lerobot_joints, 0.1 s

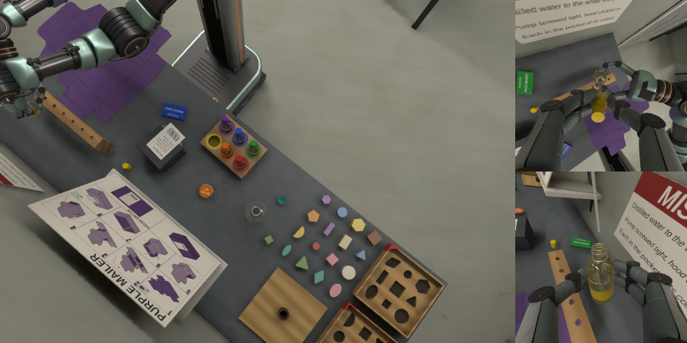R joints 31 -6 77 39 -69 18, 695 -42 222, 53 66 -54, 85 -44 29, 30, tips 0 -24 145, 12 23 146, -12 23 146. L joints 66 -13 54 18 -108 85, 681 23 361, 10 -41 -91, -41 -85 34, 12, tips 0 15 145, 12 -13 146, -12 -16 146. Torso joints 843. Base. Camera 554 746 1303, -13 -10 -99, -63 78 0
{"right_j1.pos": 30.5, "right_j2.pos": -5.7, "right_j3.pos": 77.0, "right_j4.pos": 38.6, "right_j5.pos": -69.1, "right_j6.pos": 18.1, "right_grip.pos": 24, "right_thumb_x.pos": 0.0, "right_thumb_y.pos": -24.4, "right_thumb_z.pos": 144.9, "right_index_x.pos": 11.5, "right_index_y.pos": 23.0, "right_index_z.pos": 145.6, "right_middle_x.pos": -11.5, "right_middle_y.pos": 22.6, "right_middle_z.pos": 145.7, "left_j1.pos": 66.0, "left_j2.pos": -12.9, "left_j3.pos": 53.7, "left_j4.pos": 18.2, "left_j5.pos": -108.1, "left_j6.pos": 85.4, "left_grip.pos": 10, "left_thumb_x.pos": 0.0, "left_thumb_y.pos": 14.9, "left_thumb_z.pos": 144.5, "left_index_x.pos": 11.5, "left_index_y.pos": -12.8, "left_index_z.pos": 145.6, "left_middle_x.pos": -11.5, "left_middle_y.pos": -16.4, "left_middle_z.pos": 145.8, "t1.pos": 843.4, "forward.pos": 0.0, "left.pos": 0.0, "turn_left.pos": 0.0}

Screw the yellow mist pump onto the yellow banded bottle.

{"right_j1.pos": 30.5, "right_j2.pos": -5.7, "right_j3.pos": 77.0, "right_j4.pos": 38.6, "right_j5.pos": -69.1, "right_j6.pos": 18.2, "right_grip.pos": 12, "right_thumb_x.pos": 0.0, "right_thumb_y.pos": 3.4, "right_thumb_z.pos": 133.4, "right_index_x.pos": 11.5, "right_index_y.pos": -1.2, "right_index_z.pos": 135.9, "right_middle_x.pos": -11.5, "right_middle_y.pos": -2.6, "right_middle_z.pos": 135.2, "left_j1.pos": 66.0, "left_j2.pos": -12.9, "left_j3.pos": 53.7, "left_j4.pos": 18.2, "left_j5.pos": -108.1, "left_j6.pos": 85.3, "left_grip.pos": 0, "left_thumb_x.pos": 0.0, "left_thumb_y.pos": -4.7, "left_thumb_z.pos": 134.8, "left_index_x.pos": 11.5, "left_index_y.pos": 1.7, "left_index_z.pos": 139.0, "left_middle_x.pos": -11.5, "left_middle_y.pos": 0.4, "left_middle_z.pos": 138.9, "t1.pos": 843.4, "forward.pos": 0.0, "left.pos": 0.0, "turn_left.pos": 0.0}
